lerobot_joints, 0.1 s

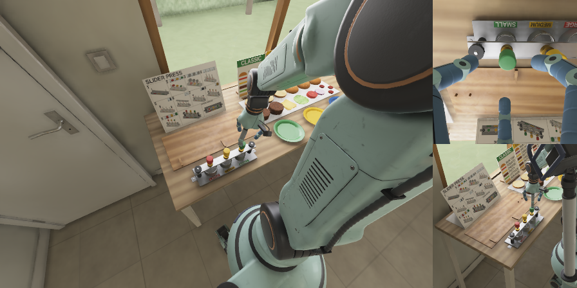R joints 24 -1 128 6 46 -86, 305 -129 182, 2 2 -100, 53 85 2, 73, tips 0 -45 147, 39 22 147, -39 22 147. Torso joints 289. Base. Head -30 55. Camera 34 174 670, 50 -29 -82, -50 -87 0
{"j1.pos": 23.8, "j2.pos": -1.2, "j3.pos": 128.4, "j4.pos": 5.5, "j5.pos": 46.0, "j6.pos": -85.7, "grip.pos": 52, "thumb_x.pos": 0.0, "thumb_y.pos": -44.6, "thumb_z.pos": 146.5, "index_x.pos": 38.8, "index_y.pos": 21.9, "index_z.pos": 146.5, "middle_x.pos": -38.9, "middle_y.pos": 22.2, "middle_z.pos": 146.7, "t1.pos": 288.8, "forward.pos": 0.0, "left.pos": 0.0, "turn_left.pos": 0.0, "pan.pos": -30.0, "tilt.pos": 54.7}

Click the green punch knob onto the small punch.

{"j1.pos": 25.5, "j2.pos": -3.6, "j3.pos": 123.9, "j4.pos": 4.3, "j5.pos": 53.5, "j6.pos": -86.0, "grip.pos": 52, "thumb_x.pos": 0.0, "thumb_y.pos": -45.0, "thumb_z.pos": 145.9, "index_x.pos": 39.0, "index_y.pos": 21.9, "index_z.pos": 146.6, "middle_x.pos": -39.3, "middle_y.pos": 22.6, "middle_z.pos": 146.8, "t1.pos": 288.9, "forward.pos": 0.0, "left.pos": 0.1, "turn_left.pos": 0.0, "pan.pos": -30.0, "tilt.pos": 54.7}
